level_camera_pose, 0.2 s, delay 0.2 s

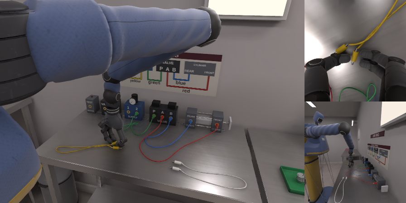R -180 633 839, -1 100 -1, -74 0 67, 23, tips 0 -23 159, 15 22 160, -15 22 160. Base. Camera 636, 1 43 90, 100 -1 0
R455658460499600499426500567023t500500500i500500500m500500500 B500500500

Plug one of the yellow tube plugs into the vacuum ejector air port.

R452659458499600499426500567023t500501501
